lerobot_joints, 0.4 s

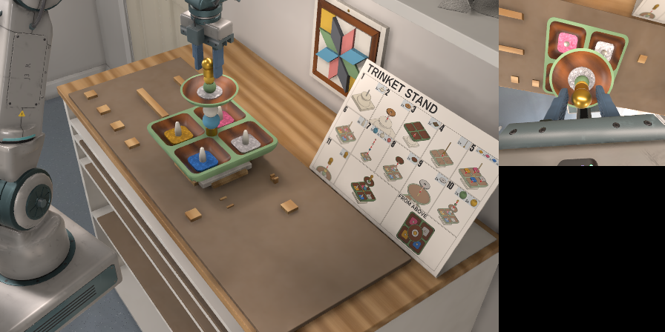R joints -17 19 -27 92 9 71 168, 551 -29 288, 0 0 -100, 1 -100 0, 44. Torso joints 564. Base. Camera -283 -845 995, 58 49 -65, 64 -77 0
{"j1.pos": -17.4, "j2.pos": 19.0, "j3.pos": -26.6, "j4.pos": 92.4, "j5.pos": 9.0, "j6.pos": 70.7, "j7.pos": 168.3, "grip.pos": 40, "t1.pos": 563.6, "forward.pos": 0.0, "left.pos": 0.0, "turn_left.pos": 0.0}

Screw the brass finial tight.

{"j1.pos": -16.8, "j2.pos": 17.2, "j3.pos": -27.3, "j4.pos": 85.8, "j5.pos": 8.1, "j6.pos": 78.8, "j7.pos": 168.3, "grip.pos": 40, "t1.pos": 563.6, "forward.pos": 0.1, "left.pos": 0.0, "turn_left.pos": 0.0}
